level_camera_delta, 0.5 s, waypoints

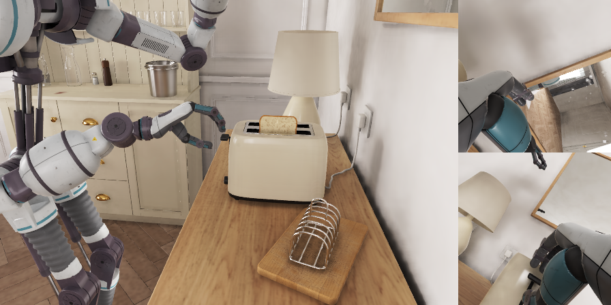R -47 321 906, 82 56 9, 56 -83 8, 43, tips 21 26 153, 30 89 154, 6 90 154. L 144 -204 1083, 27 -2 -96, -93 -28 -25, 119, tips 21 14 152, 30 -130 154, 6 -130 154. Camera 484, 0 38 92, 100 0 0

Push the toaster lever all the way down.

R501504497500499500501t500500500i500500501m500500501 L500500498500500500500
